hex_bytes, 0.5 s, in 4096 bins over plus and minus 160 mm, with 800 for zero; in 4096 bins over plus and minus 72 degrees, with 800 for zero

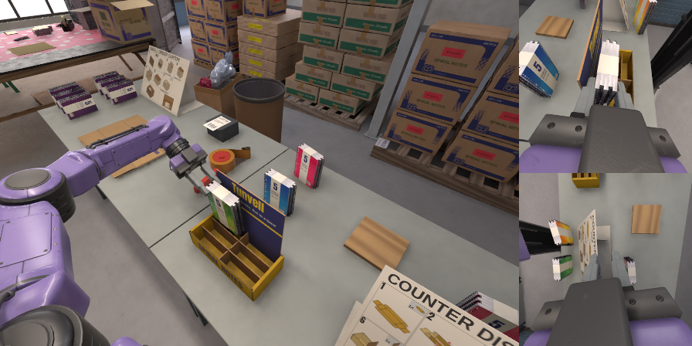R 368 263 161, -36 91 22, 52 0 85, 22. L -136 491 478, 67 52 -54, -67 8 -74, 34. Base. Head 26 43. Camera 696, 0 68 74, 100 0 0

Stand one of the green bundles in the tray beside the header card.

800800800800800800C3C77280C8717FA7F67FCBFF800800800800800
